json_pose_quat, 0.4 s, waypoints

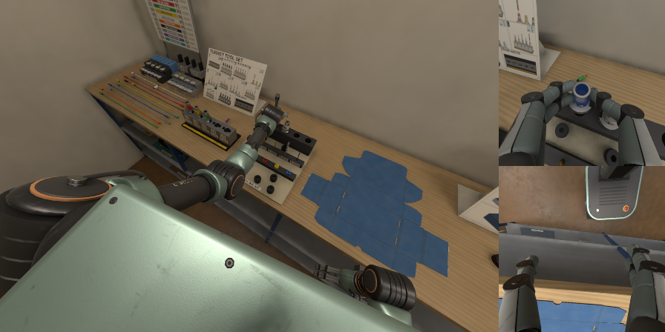R 227 -258 47, 1 0 -100, 1 100 0, 126, tips 0 -75 146, 12 74 147, -12 74 147. L 805 186 178, 81 11 -57, 14 -99 0, 19, tips 0 18 145, 12 -17 146, -12 -20 147. Base. Head 24 57. Camera 119 29 737, 50 23 -84, 41 -91 0
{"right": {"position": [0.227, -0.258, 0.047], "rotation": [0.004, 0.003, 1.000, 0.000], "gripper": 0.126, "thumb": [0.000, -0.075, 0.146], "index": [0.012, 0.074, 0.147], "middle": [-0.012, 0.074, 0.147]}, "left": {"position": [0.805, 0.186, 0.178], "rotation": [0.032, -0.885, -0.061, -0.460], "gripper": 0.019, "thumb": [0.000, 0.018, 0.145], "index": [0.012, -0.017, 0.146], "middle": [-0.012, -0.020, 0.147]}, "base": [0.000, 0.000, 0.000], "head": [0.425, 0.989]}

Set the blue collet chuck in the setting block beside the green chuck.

{"right": {"position": [0.226, -0.259, 0.047], "rotation": [0.005, 0.003, 1.000, 0.000]}, "left": {"position": [0.801, 0.192, 0.220], "rotation": [0.032, -0.884, -0.061, -0.461], "gripper": 0.004, "thumb": [0.000, 0.002, 0.139], "index": [0.012, -0.005, 0.142], "middle": [-0.012, -0.005, 0.142]}, "base": [0.000, 0.000, 0.001], "head": [0.423, 0.989]}
